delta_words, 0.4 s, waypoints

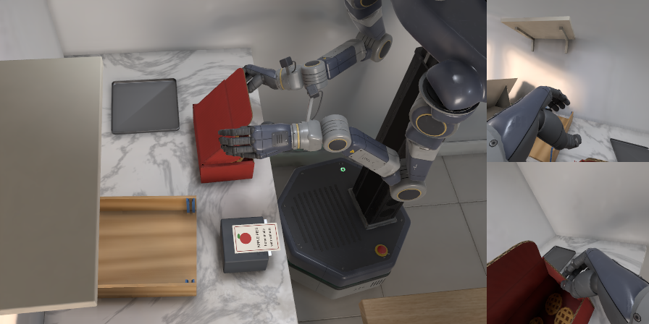R 42 1193 995, -74 51 -44, -52 0 86, 0, tips 14 40 125, 21 56 126, 4 54 126, -12 47 121, -28 50 109. L 42 1048 756, -76 52 39, 63 49 59, 64, tips 15 -7 125, 21 -86 125, 4 -86 126, -13 -87 121, -26 -85 110. Base. Camera 1321, 5 84 54, 100 -6 0

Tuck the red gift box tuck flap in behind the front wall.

R down 1 ccw 1 open 1t500509497i499492497m500497498r501499500l500500500 L left 21 up 32 away 33 tipnear 8 cw 13 tipleft 8 open 1t500500500i500500500m500500500l499497499 B500500500
